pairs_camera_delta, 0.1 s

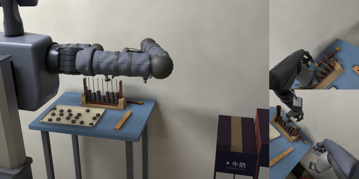R 52 -55 1733, 2 92 39, 1 -39 92, 33, tips 15 23 124, 21 71 126, 4 71 125, -12 72 122, -27 74 109. L -130 -51 1909, 2 92 39, -41 36 -83, 15, tips 18 -26 107, 18 -68 108, 6 -44 64, -10 -42 57, -21 -42 52. Camera 1707, -2 -92 -39

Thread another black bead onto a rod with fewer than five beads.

R: position x=+0 y=+0 z=+0 grip=+1 thumb thumb_x=+0 thumb_y=+0 thumb_z=+0 index index_x=+0 index_y=+0 index_z=+0 middle middle_x=+0 middle_y=+0 middle_z=+0 ring ring_x=+0 ring_y=+0 ring_z=+0 little little_x=+0 little_y=+0 little_z=+0 | L: position x=-20 y=-11 z=-21 rotation rx=+0.1 ry=+3.5 rz=+1.5 grip=+1 thumb thumb_x=-1 thumb_y=+0 thumb_z=-1 index index_x=+0 index_y=+0 index_z=+0 middle middle_x=+0 middle_y=+1 middle_z=+6 ring ring_x=+0 ring_y=+0 ring_z=+4 little little_x=+0 little_y=+2 little_z=+3
